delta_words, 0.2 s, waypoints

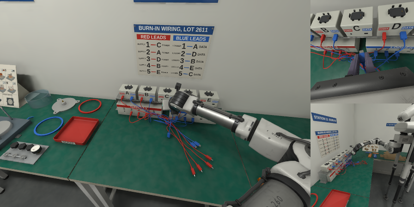R 83 484 575, -6 71 70, 100 0 9, 16. Base. Head 7 39. Camera 656, 0 63 78, 100 0 0

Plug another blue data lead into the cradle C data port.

R right 8 down 11 away 37 tipaway 3 cw 12 close 16
